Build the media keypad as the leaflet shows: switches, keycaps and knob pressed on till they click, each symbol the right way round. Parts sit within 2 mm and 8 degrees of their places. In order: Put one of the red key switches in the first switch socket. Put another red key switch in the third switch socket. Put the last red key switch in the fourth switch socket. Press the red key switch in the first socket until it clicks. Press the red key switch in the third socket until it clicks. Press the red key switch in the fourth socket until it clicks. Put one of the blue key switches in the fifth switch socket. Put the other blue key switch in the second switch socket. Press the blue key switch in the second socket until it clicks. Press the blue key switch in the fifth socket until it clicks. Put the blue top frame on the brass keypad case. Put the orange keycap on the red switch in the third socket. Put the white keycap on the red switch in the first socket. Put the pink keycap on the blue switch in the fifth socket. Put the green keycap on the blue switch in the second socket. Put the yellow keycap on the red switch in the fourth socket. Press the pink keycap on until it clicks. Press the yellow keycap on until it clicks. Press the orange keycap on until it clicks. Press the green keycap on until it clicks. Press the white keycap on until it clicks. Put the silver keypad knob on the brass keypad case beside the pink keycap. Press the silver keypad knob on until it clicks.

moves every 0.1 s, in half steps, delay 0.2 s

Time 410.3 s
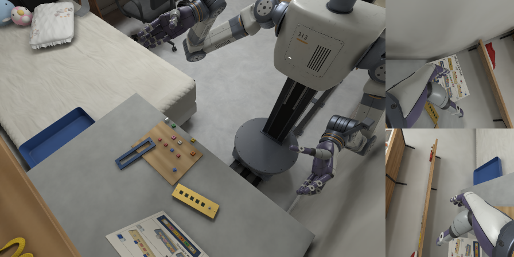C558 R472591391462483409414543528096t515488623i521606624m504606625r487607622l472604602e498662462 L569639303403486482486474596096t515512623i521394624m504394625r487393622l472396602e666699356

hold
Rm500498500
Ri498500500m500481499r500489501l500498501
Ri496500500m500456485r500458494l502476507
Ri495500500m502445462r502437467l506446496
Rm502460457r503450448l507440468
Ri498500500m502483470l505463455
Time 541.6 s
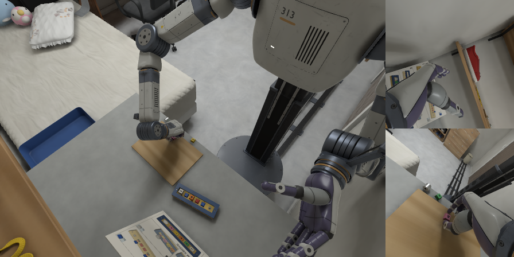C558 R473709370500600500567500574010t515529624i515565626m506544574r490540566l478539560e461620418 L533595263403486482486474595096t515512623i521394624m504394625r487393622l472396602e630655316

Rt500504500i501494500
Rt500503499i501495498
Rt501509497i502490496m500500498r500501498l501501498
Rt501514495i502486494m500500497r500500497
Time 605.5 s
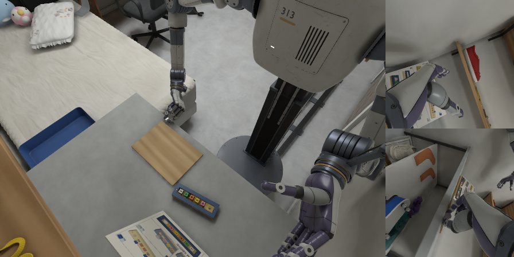C558 R464711397435542437570500428005t515532625i515562626m506543572r490540563l479539557e484613475 L533595263403486482486474595096t515512623i521394624m504394625r487393622l472396602e630655316

Rm500500497r500500497l500500498
R500498500
R500490500m500500497r500501497l500501498
R500478500
R500452500m500500497r500501498l500501498
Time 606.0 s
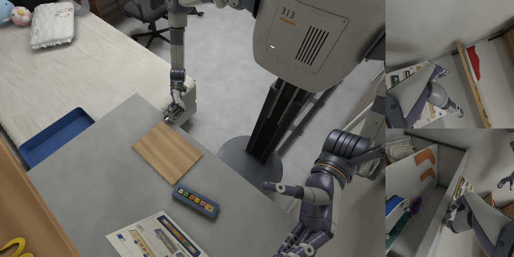C558 R464711397435542437570500428005t515532625i515562626m506544568r490540560l479540554e484613475 L533595263403486482486474595096t515512623i521394624m504394625r487393622l472396602e630655316

R500432500
R502424494502502499500
R507432483503504497500m500501498r500501499l500501499
R514456465509512490500
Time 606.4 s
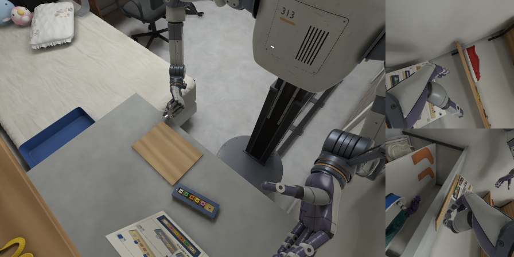C558 R464704397435543437570500428005t515532625i515562626m506544564r490541557l478541552e481606477 L533595263403486482486474595096t515512623i521394624m504394625r487393622l472396602e630655316

R522476446513518485500
R526490431517524478500r499501499
R529494427517524476500e530540511
R528496433517522476500e536548511
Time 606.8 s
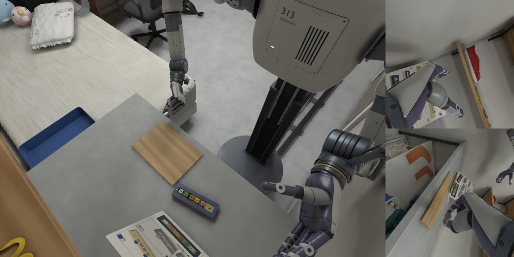C558 R466695392433549444564500424006t515532625i515562626m506545563r490542556l478542551e478598478 L533595263403486482486474595096t515512623i521394624m504394625r487393622l472396602e630655316

R528494441512518479500e521544498
R524494445510516480500e492530477
R522496440511520478500e469526458
R521498433514524475500e466534446
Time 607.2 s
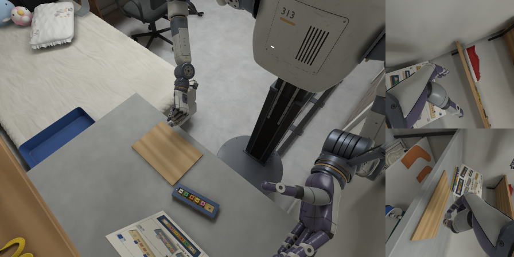C558 R472694380435564460553500415006t515533625i515562626m506545562r490542556l478542551e483605479 L533595263403486482486474595096t515512623i521394624m504394625r487393622l472396602e630655316

R527498429515524471500e471544442
R530498425515524469500e478550439
R530498425513526468500e484554435
R531498424511526468500e487556430
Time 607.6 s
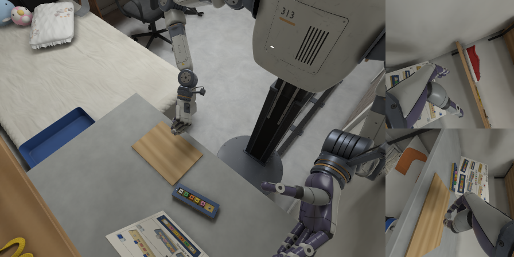C558 R476694368441576474540499408006t515533625i515562626m506545562r490542556l478542551e477612470 L532595263403486482486474595096t515512623i521394624m504394625r487393622l472396602e629655316

R531498424510526467500e492556429
R529498423508526467500e496554428
R528496425505526468500e502550428
R528498425505526468500
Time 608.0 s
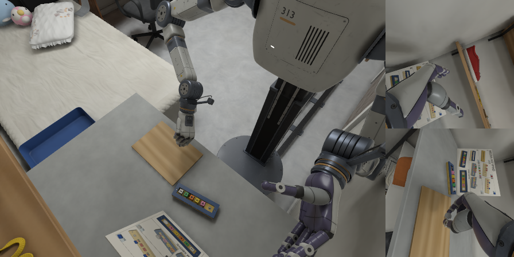C558 R482694354455588489525500403006t515533625i515562626m506545562r490542556l478542551e475622457 L533595263403486482486474595096t515512623i521394624m504394625r487393622l472396602e629655316

R526498424503526468500
R526498426501526467500
R526498424499528468500
R526498424499528468500
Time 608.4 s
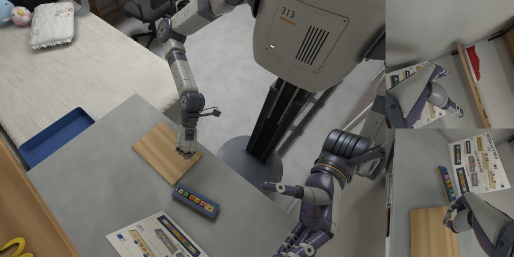C558 R488694341473596498508500400006t515533625i515562626m506545562r490542556l478542551e476631443 L533595263403486482486474595096t515512623i521394624m504394625r487393622l472396602e630655316

R526498426497526468500
R526498426497526468500
R527500429495526467500
R525500428492526469500
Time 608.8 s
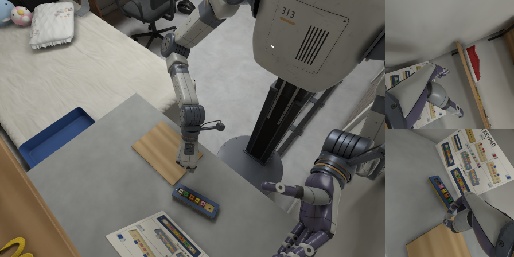C558 R494694326494600500490500400006t515533625i515562626m506545562r490542556l478542551e479639431 L533595263403486482486474595096t515512623i521394624m504394625r487393622l472396602e630655316

R527502429492526469500
R527500429490526470500
R527504429490526470500
R526508433488526471500
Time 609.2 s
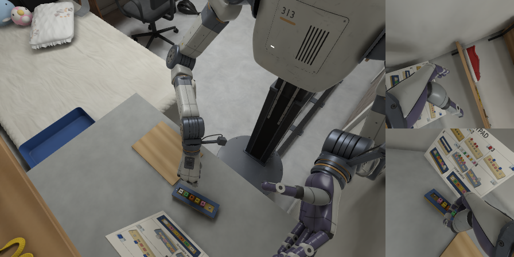C558 R500694313515599496474500404006t515533625i515562626m506545562r490542556l478542551e485645420 L533595263403486482486474595096t515512623i521394624m504394625r487393622l472396602e630655316

R524518440489522474500e538520463
R521526450489520480500e536518471
R514524465491514487500
R510518480494508492500
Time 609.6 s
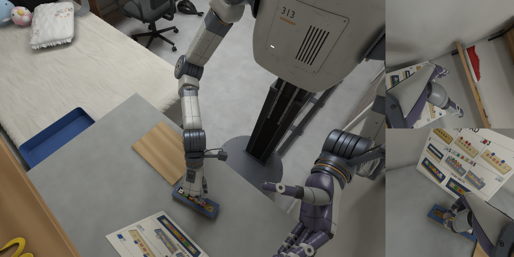C558 R505695299532594485458500409006t515533625i515562626m506545562r490542556l478542551e493649412 L533595263403486482486474595096t515512623i521394624m504394625r487393622l472396602e630655316

R502508492
hold
hold
R500500500
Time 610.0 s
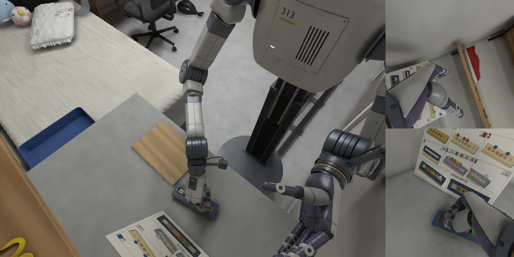C558 R508699294537591480452500412006t515533625i515562626m506545562r490542556l478542551e497651409 L533595263403486482486474595096t515512623i521394624m504394625r487393622l472396602e630655316

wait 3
R505500497500502500500
R508500494
R513506491
R511512491
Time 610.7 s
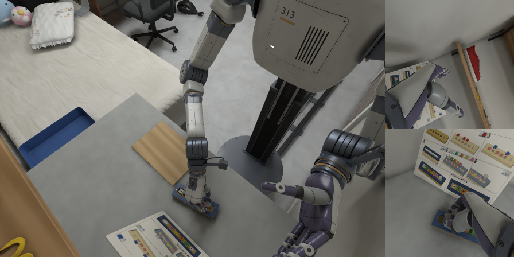C558 R508699294537591479452499412006t515533625i515562626m506545562r490542556l478542551e497651409 L533595263403486482486474595096t515512623i521394624m504394625r487393622l472396602e630655316

R508522494
R503526497
R500526500
R500520500
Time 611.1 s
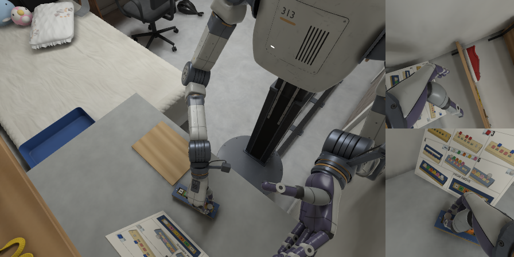C558 R510702292537591479452499412006t515533625i515562626m506545562r490542556l478542551e499652407 L533595263403486482486474595096t515512623i521394624m504394625r487393622l472396602e630655316

R499516502
hold
hold
Rt498511497r500501500
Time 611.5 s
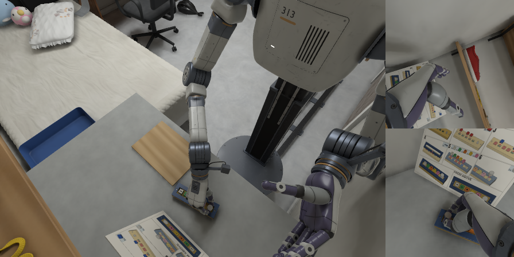C558 R510704292537590478452499412005t517533624i516562625m506545562r490542556l478542551e500652407 L533595264403486482486474596096t515512623i521394624m504394625r487393622l472396602e630655316

hold
hold
hold
R499508502
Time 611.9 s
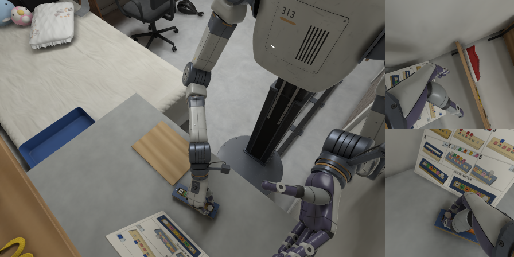C558 R510704292537590478452499412005t517533624i516561625m506545562r490543556l478542551e500652407 L533595264403486482486474595096t515512623i521394624m504394625r487393622l472396602e630655316

R499504502
R499494502
R499484504
R494476505
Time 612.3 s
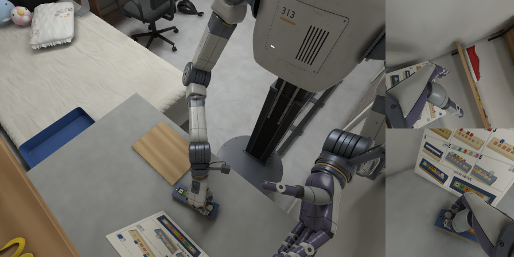C558 R510704292537590479452499412005t516533624i516561625m506545562r490543556l478542551e500652407 L533595263403486482486474595096t515512623i521394624m504394625r487393622l472396602e630655316

R488472507
R483482510
R483490508
R490498505
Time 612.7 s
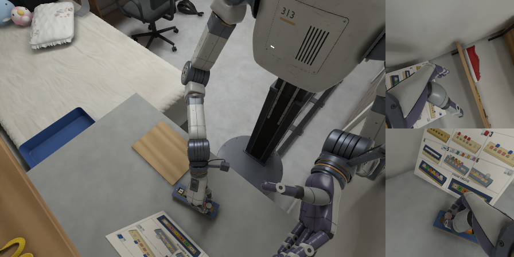C558 R508700293537591479452499413005t514533624i516561625m506545562r490543556l478542551e498652408 L533595263403486482486474595096t515512623i521394624m504394625r487393622l472396602e630655316

hold
R500500500
hold
hold
hold
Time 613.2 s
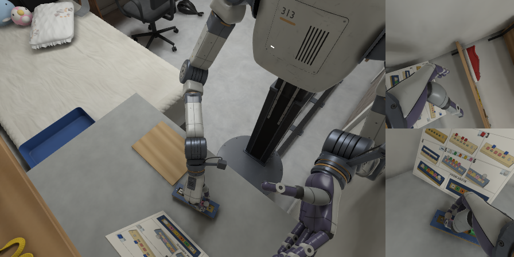C558 R507699294537591479452499412005t514533624i516561625m506545562r490543556l478542551e497651409 L533595263403486482486474595096t515512623i521394624m504394625r487393622l472396602e630655316

hold
R507500498t503512497
R514500494
R519506491
R519512491
R512522495
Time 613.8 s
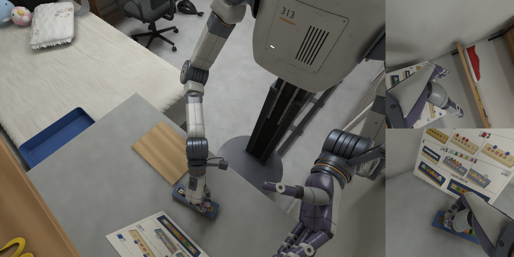C558 R508699293537591479452499412005t515533625i516561625m506545562r490543556l478542551e497652408 L533595263403486482486474595096t515512623i521394624m504394625r487393622l472396602e630655316

R505528497
R500526500
R500520500
R500510500
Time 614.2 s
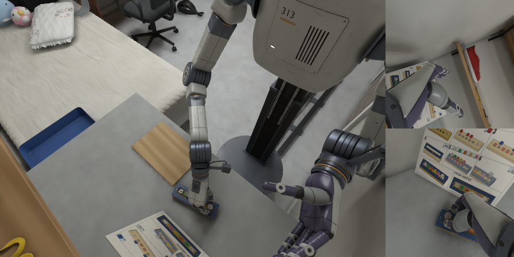C558 R510703293537591479452500412005t515533625i516561625m506545562r490543556l478542551e500652407 L533595263403486482486474595096t515512623i521394624m504394625r487393622l472396602e630655316

R500508500
hold
hold
hold
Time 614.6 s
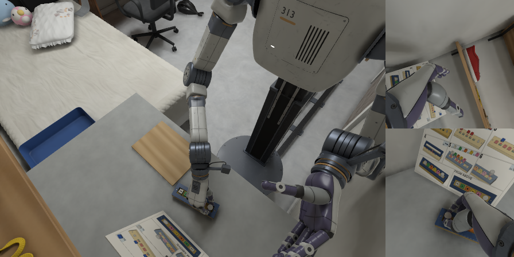C558 R510704293537590479452499412005t516533625i515561625m506545562r490543556l478542551e500653407 L533595264403486482486474596096t515512623i521394624m504394625r487393622l472396602e630655316

hold
Rt500512496i502490497
hold
hold
R502504499
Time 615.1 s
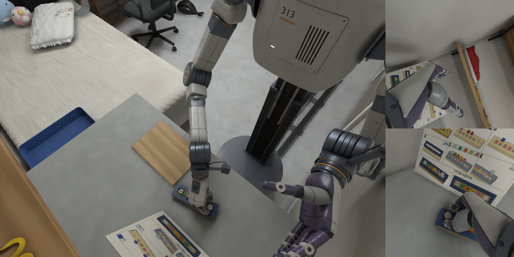C558 R510704293537590479452499412005t516533625i516562625m506545562r490543556l478542551e500653407 L533595264403486482486474596096t515512623i521394624m504394625r487393622l472396602e630655316

R502500499
R502490499
R500478500
R493470504
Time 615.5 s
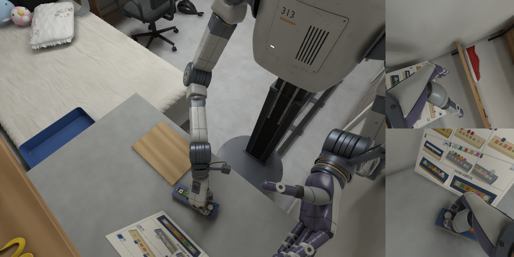C558 R510704293537591479452500412005t515533624i516562625m506545562r490543556l478542551e500653407 L533595263403486482486474595096t515512623i521394624m504394625r487393622l472396602e630655316

R488472507
R483482510
R483492508
R488498505
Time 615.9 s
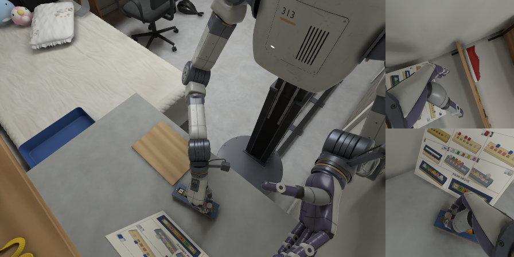C558 R509700293537591479452499413005t514533624i516562625m506545562r490543556l478542551e499652408 L533595263403486482486474595096t515512623i521394624m504394625r487393622l472396602e630655316

hold
Rt503511497
hold
hold
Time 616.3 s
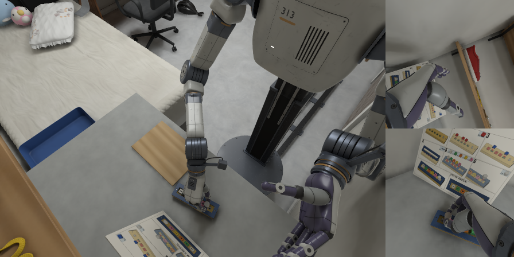C558 R507699294537591479452499412005t514533624i516562625m506545562r490543556l478542551e497652409 L533595263403486482486474595096t515512623i521394624m504394625r487393622l472396602e630655316

hold
hold
R507500498
R512502495
R516506494
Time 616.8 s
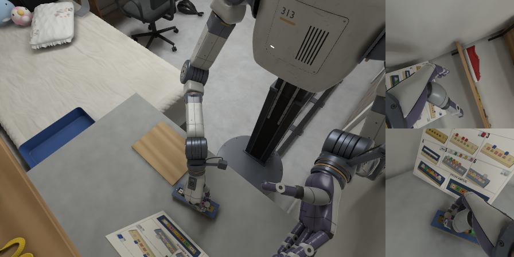C558 R507699294537591479452499412005t516533624i516562625m506545562r490543556l478542551e497652409 L533595263403486482486474595096t515512623i521394624m504394625r487393622l472396602e630655316

R514512494
R509522496
R503528497
R500526500
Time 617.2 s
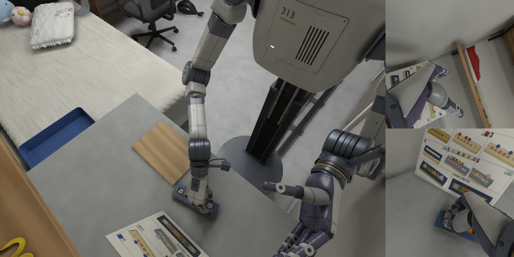C558 R510700293537591479452500412005t516533624i516562625m506545562r490543556l478542551e499652408 L533595263403486482486474595096t515512623i521394624m504394625r487393622l472396602e630655316

R500520500
R500512500
R500508500
hold
